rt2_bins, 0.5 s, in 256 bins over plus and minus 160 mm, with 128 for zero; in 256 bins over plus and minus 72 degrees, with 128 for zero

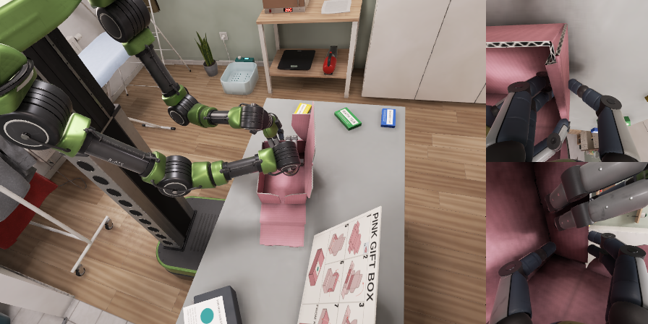R 592 116 933, -4 88 -47, -2 47 88, 47, tips 0 -25 143, 12 39 146, -12 39 146. L 548 141 920, 32 -5 -95, 5 100 -3, 6, tips 0 9 143, 12 -15 145, -12 -12 146. Base. Camera 709 -564 1769, -28 57 -78, 96 21 -19

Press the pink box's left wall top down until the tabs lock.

0 128 128 122 128 128 128 190 128 122 130 128 132 129 128 132 129 128 128 128 128 128 128 255 128 128 128 128 128 128 128 128 128 128 128 128
